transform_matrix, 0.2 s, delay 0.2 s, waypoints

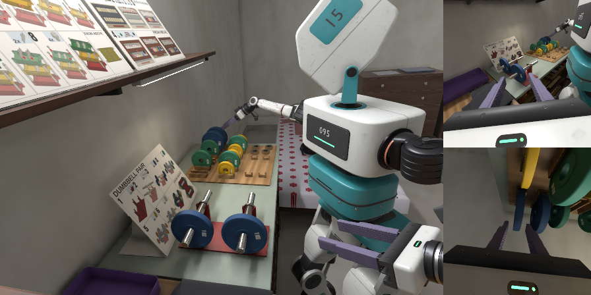R 231 -886 162, 70 -42 -58, 52 86 1, 48. L 325 285 285, 36 -88 -30, -93 -38 0, 64. Base. Camera 638 640 695, -22 -89 -40, -96 28 -10
right matrix: -0.497 0.516 0.697 0.231 0.307 0.856 -0.415 -0.886 -0.812 0.008 -0.584 0.162; gripper: 0.048
left matrix: 0.117 -0.925 0.360 0.325 -0.281 -0.379 -0.882 0.285 0.953 0.002 -0.304 0.285; gripper: 0.064
base: 0.000 0.000 0.000

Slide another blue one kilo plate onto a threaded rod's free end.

right matrix: -0.500 0.523 0.690 0.236 0.308 0.852 -0.423 -0.889 -0.809 0.001 -0.587 0.159
left matrix: 0.117 -0.925 0.361 0.325 -0.280 -0.379 -0.882 0.285 0.953 0.002 -0.304 0.285
base: 0.000 0.000 -0.001
